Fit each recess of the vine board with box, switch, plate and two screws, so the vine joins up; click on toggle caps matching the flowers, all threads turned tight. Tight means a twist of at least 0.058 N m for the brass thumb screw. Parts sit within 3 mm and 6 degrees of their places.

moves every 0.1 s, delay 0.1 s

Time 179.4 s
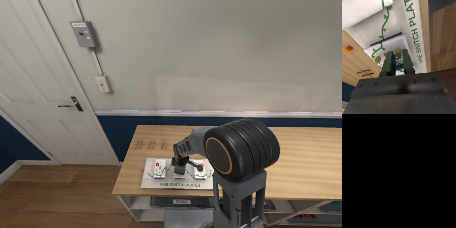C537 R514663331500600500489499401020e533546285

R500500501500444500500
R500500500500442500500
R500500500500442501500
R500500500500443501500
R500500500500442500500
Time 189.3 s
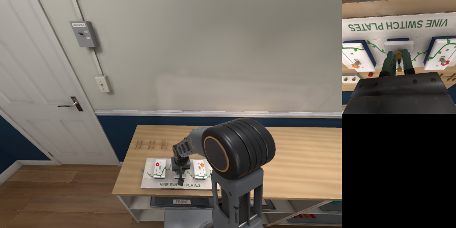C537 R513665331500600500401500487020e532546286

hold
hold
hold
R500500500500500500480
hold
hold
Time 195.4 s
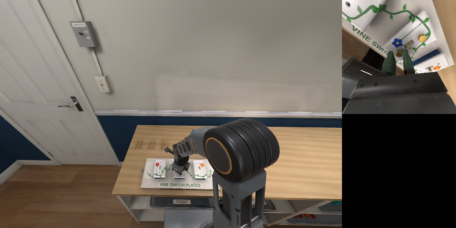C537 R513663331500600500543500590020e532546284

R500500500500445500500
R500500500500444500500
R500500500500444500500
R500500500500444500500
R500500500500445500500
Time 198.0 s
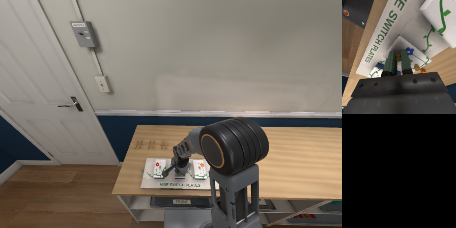C537 R514667331500600500434500575014e531547288

R499501500500555500500
R499501500499555500500
R499501500499555500500
R499501500500554500500
R499501500500554500500
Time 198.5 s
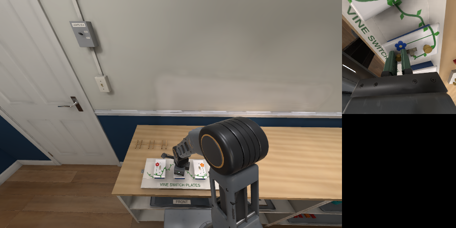C537 R514667331501600500532500595014e531547288

R499501500500555501500
R499502501500555501500
R499501501500554500500
R499501501500555500500
R499501501500554500500
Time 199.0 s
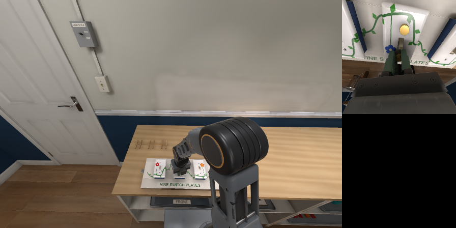C537 R514667331501600500598499520014e531547288

R500501501500554501500
R500501501500555501500
R499501501500555500500
R499501500500555500500
R499501500500554500500
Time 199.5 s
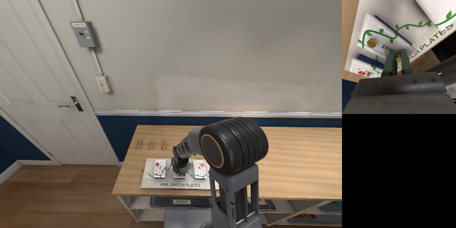C537 R514667331500600500566500425014e531547288

R500501500500555500500
R500501501500555500500
R500501501500555500500
R500501501500543500500
R499501501500521500500
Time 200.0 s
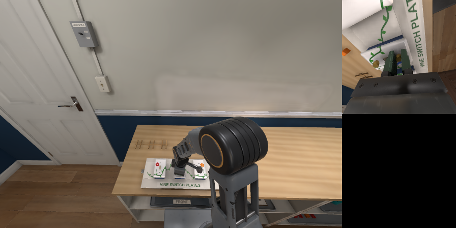C537 R514667331500600500472500404014e531547288

hold
hold
R500501500500500500510
R500501500500500500506
hold
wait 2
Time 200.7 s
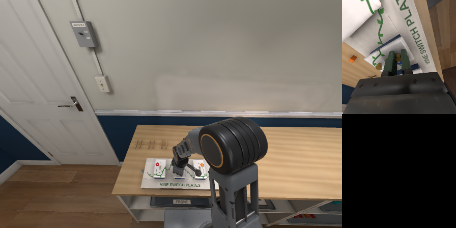C537 R513667331500600500462500408015e531547288

hold
R500498500
R500491501500499500500
R500486502500495500500
R500489505500481500500
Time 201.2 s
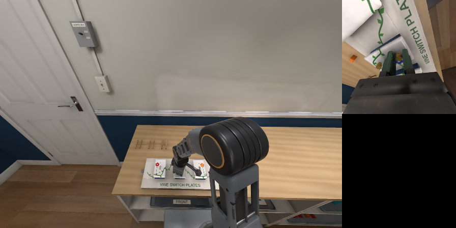C537 R513666331500600500462500407020e531547287

R500495510500465500500
R500499514500455500500
R501500514500451500500
R501500514500449500500
R501500515500448500500
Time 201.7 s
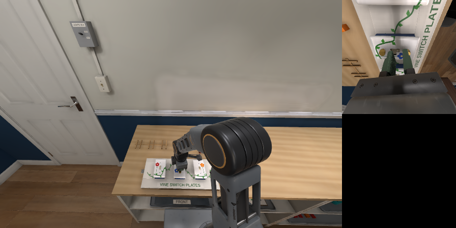C537 R514663337500600500527500404020e532547288

R500500515500448500500
R500500514500450500500
R500501513500455500500
R501502511500463500500
R501508506500478500500
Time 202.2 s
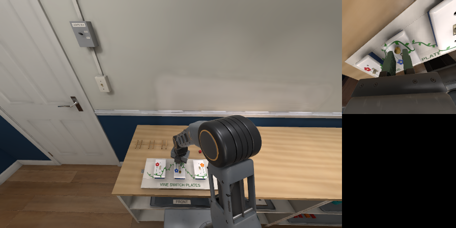C537 R514663345500600500594500465020e531549293

R500513502500491500500
R500510501
R500503500
hold
hold
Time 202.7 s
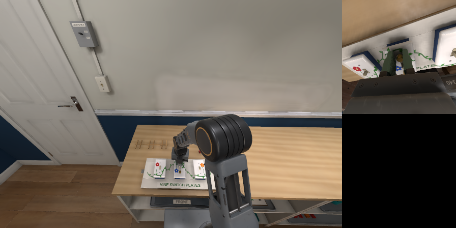C537 R514667346500600500599500485020e530552297

R500500500500500500480
R500500500
hold
hold
hold
hold
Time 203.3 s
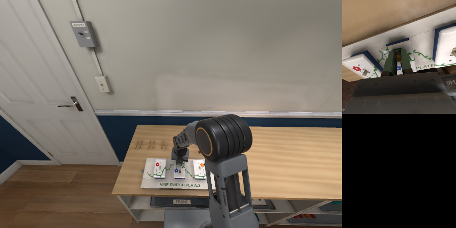C537 R514667346500600500599500485014e530552296

R500500500500504500500
R500501500500521500500
R500501500500538500500
R500501500500546500500
R500501500500548500500
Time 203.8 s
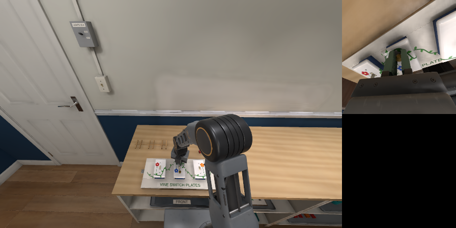C537 R514667346500600500590500456014e530552297

R500501500500549500500
R500501500500549500500
R499501500500548500500
R499501500500548500500
R500501501500547500500
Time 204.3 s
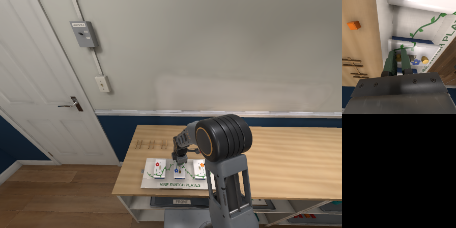C537 R514667346500600500519500402014e530552297

R500501501500545500500
R500501500500528500500
R500501500500510500500
hold
hold
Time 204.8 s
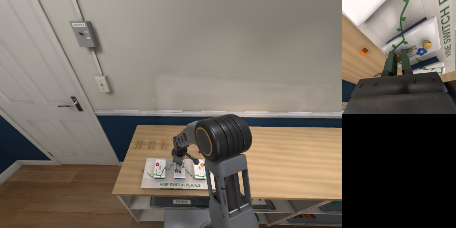C537 R514667346500600500460500408014e530552297

R500501500500500500510
R500501500500500500506
hold
hold
hold
hold
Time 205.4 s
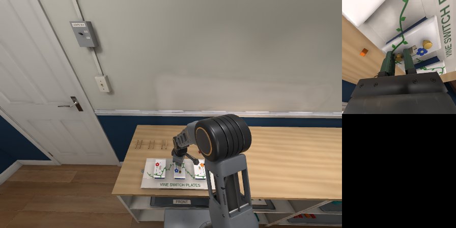C537 R514667346500600500460500409022e530552297

R500498500
R500490500
R502483501500497500500
R509481503500487500500
R517485506500476500500
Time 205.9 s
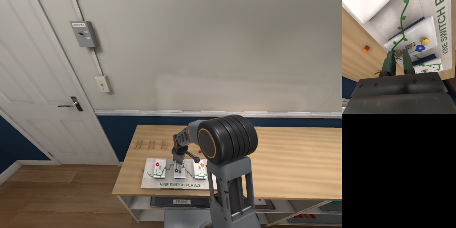C537 R515662347500600500464500407020e531550294

R525493509500465500500
R530501511500456500500
R532504512499453500500
R533504512500452500500
R533505512500452500500
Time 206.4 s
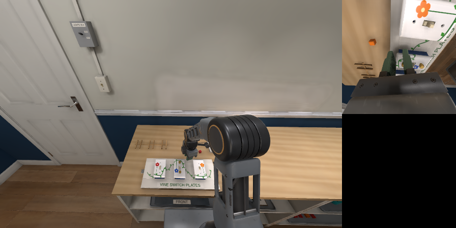C537 R529660352500600500537500407020e537550295

R533505512500452500500
R532505512500452500500
R533504512500451500500
R533505512501452499500
R533505512501452499500
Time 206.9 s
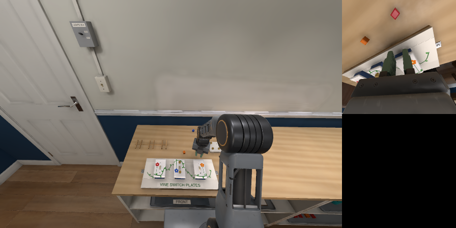C537 R548663359500600500596500472020e544553300

R533505512500451500500
R533504512500451500500
R532504512500453500500
R532505512500453500500
R532505512501452500500
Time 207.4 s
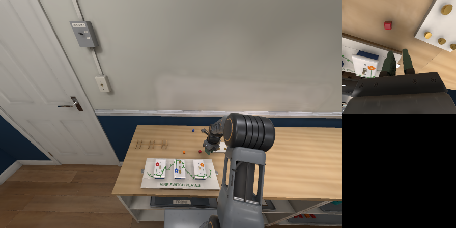C537 R566665366499600500581501559020e553557306

R532505512501452499500
R532504512500452499500
R532505512500452500500
R533505511500452500500
R533504511501453500500
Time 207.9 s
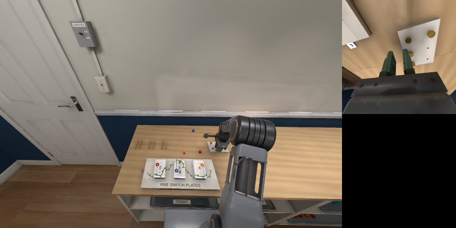C537 R584668373500600500502500600020e561564311

R531504511501455500500
R528504511501458500500
R521503508500468500500
R514502505500479499500
R507501502500489499500
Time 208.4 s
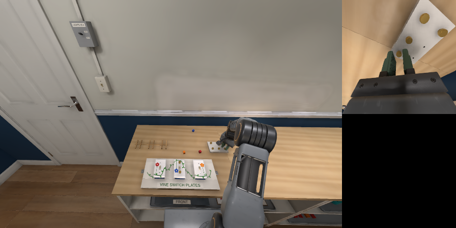C537 R598670378499600500435500576020e569572315

hold
hold
hold
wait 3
R500506501
R500513502501500500500
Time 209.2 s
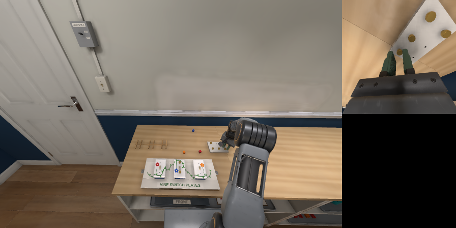C537 R599670378500600500431500572020e570573316

R500514502
R500510501
R500506500
hold
hold
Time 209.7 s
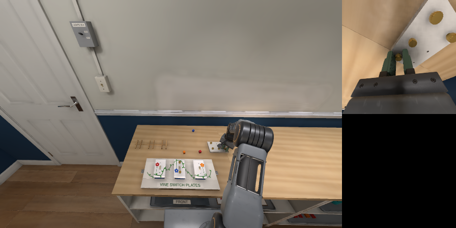C537 R599676379500600501431500572020e571576318

hold
R500499500500500500480
hold
hold
hold
hold
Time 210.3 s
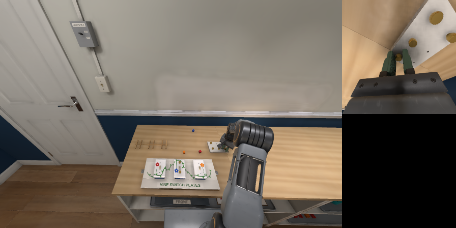C537 R599676379500600501431500572015e571576318

hold
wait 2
R500491500
R497480499
R485475496500496500500
R471475493500491500500
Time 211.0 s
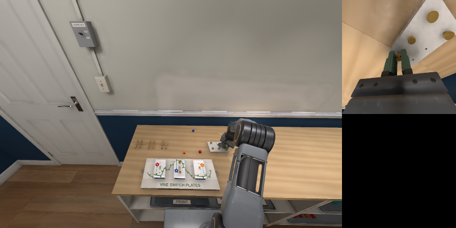C537 R599672379500600501431500572014e570573316

R459482489499488500500
R450490486499486500500
R447495486500485501500
R446496485500484501500
R446496485500484500500
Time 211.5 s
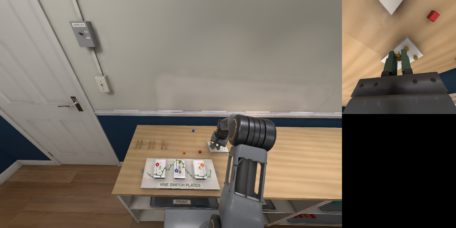C537 R576663372500600501416500554014e558561309

R446496486500485500500
R446496486500485501500
R447496486500485501500
R447496486499484500500
R446496486499484500500
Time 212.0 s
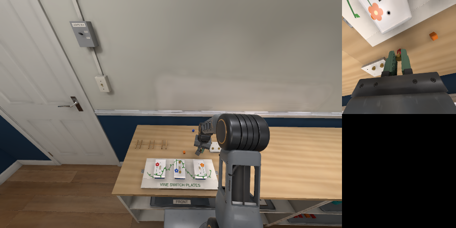C537 R546661364500600501404500527014e544554302

R446496486500485501500
R446497486500485501500
R447496486500485500500
R446496486500484500500
R445496486500484501500
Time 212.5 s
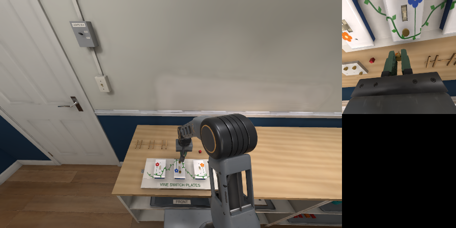C537 R517659356501600500400501497014e533551297

R446496487500485501500
R449497487499486500500
R454499488499487500500
R469506493500491501500
R484511497500495501500
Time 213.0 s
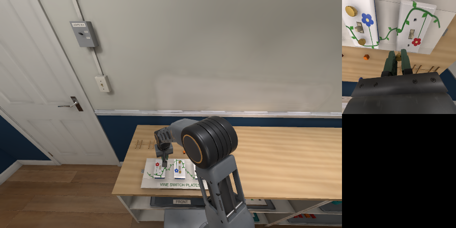C537 R489658348501600500405501469014e521553294

R494508499
R498502500
hold
hold
hold
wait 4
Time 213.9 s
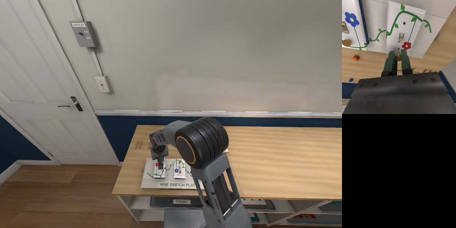C537 R484661347500600500406500465014e519554295

R500504501
R501508501
R501507500
R501504499
R500503499
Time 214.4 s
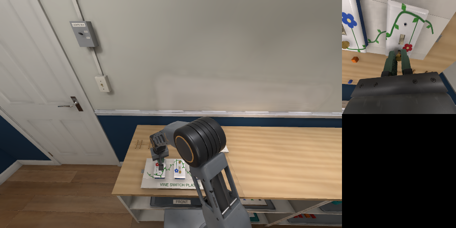C537 R484663347500600500406500465014e518555297

R500503500500499500500
hold
hold
R500497500
R500491500
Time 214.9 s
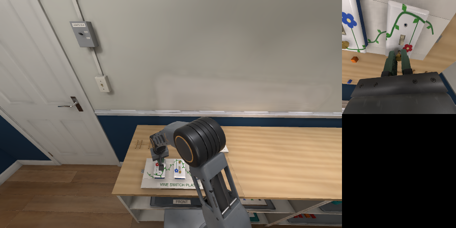C537 R484663347500600500407500464014e518555297

R500491500
hold
R500500500
hold
hold
hold
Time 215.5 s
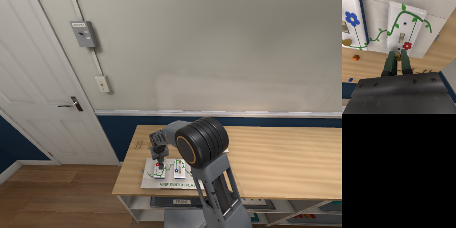C537 R484661347500600500407500464014e519554295

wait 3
R500504500
R500507500500501500500
R500506499
R500504498
R500503499
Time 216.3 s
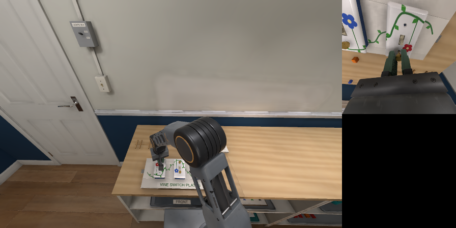C537 R484663347500600500406500465014e518555296

R500503500
hold
hold
hold
R501504500
R501508500
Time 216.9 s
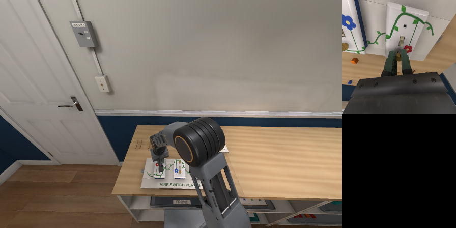C537 R484664347500600500406500465014e518555297

R500506500
hold
hold
R500502500500523500500
R500502500500547500500
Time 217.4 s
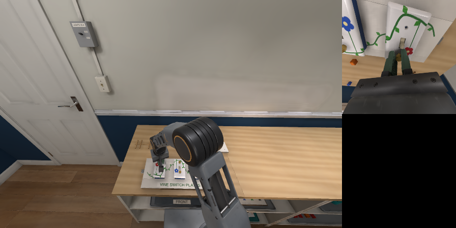C537 R484666347500600500405500469013e517556298

R500502500500555500500
R500502500500556500500
R500502500500556500500
R500502500500555500500
R501502500500556500500
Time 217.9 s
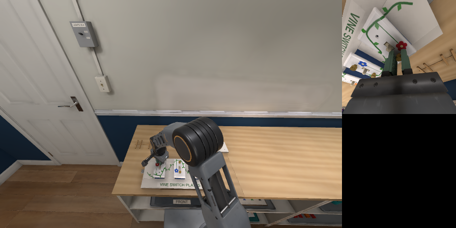C537 R484666347500600500425500566013e517556298

R501502500500556500500
R501502500500555500500
R501502500500556499500
R501502500500556499500
R501502500500556500500
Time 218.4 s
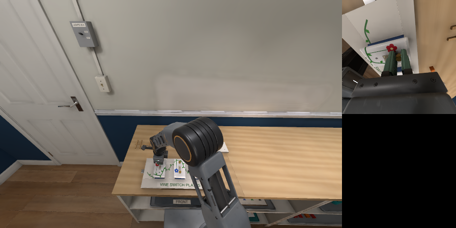C537 R484666347500600500521500598013e517556298

R501502500500555500500
R501502500500556500500
R500502500500556500500
R500502500500556500500
R500502500500556500500
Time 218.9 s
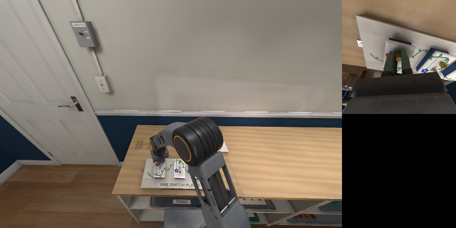C537 R484666347500600500595500531013e517556298

R500502500500556500500
R500502500500556500500
R500502500500555500500
R500502500500556500500
R500502500500556500500
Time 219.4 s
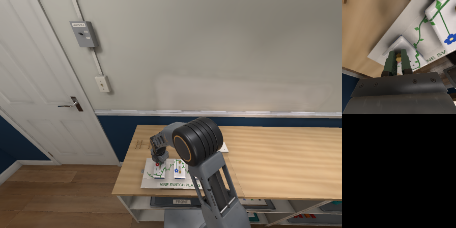C537 R484666347500600500574500433013e517556298

R500502500500556500500
R500502500500556500500
R500502500500556500500
R500502500500552500500
R500502500500533500500
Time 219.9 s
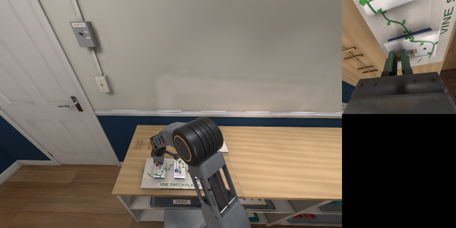C537 R484666347500600500479500402013e517556298

R500502500500512500500
hold
hold
R500502500500500500510
R500502500500500500506
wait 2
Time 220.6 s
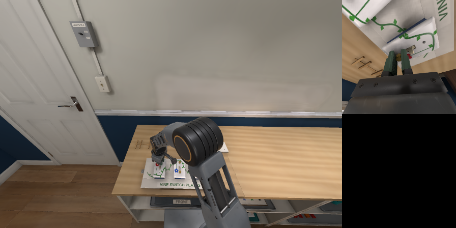C537 R484666347500600500460500408013e517556298

hold
R500500500
R500499500
R500493500500498500500
R500487500500492500500
R500490500500474500500
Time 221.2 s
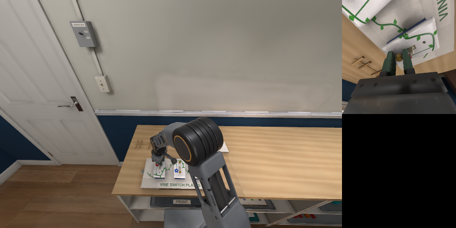C537 R484665347500600500461500408019e517556297

R500497500500457500500
R500500501500449500500
R500500500500446500500
R500500500500445500500
R500500500500445500500
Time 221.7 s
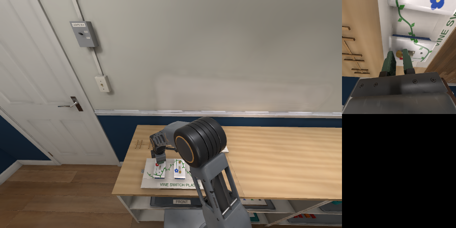C537 R484663347500600500537500407019e518555296

R500500500500445500500
R500500500500445500500
R500500500500445500500
R500500500500445500500
R500500500500445500500
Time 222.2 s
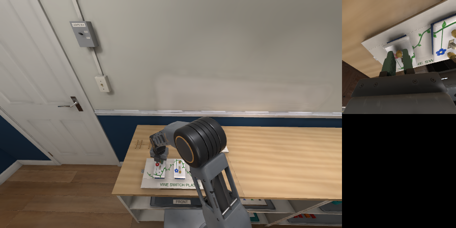C537 R484663347500600500599500486019e518555296

R500500501500444500500
R501500501500445500500
R501500500500445500500
R500500500500445500500
R500500500500445500500
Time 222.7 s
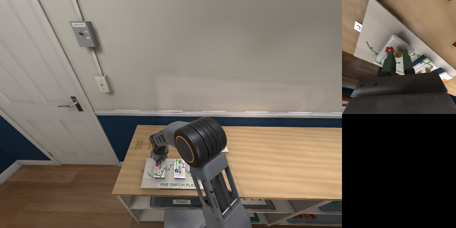C537 R484663347500600500561500579019e518555296

R500500500500445500500
R500499500500445500500
R500499500500445500500
R500500500500444500500
R500500500500445500500
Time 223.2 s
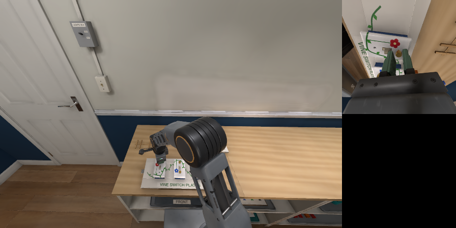C537 R484663347500600500461500592019e518555296

R500500500500445500500
R500500500500444500500
R500500500500445500500
R500500500500449500500
R500501501500454500500
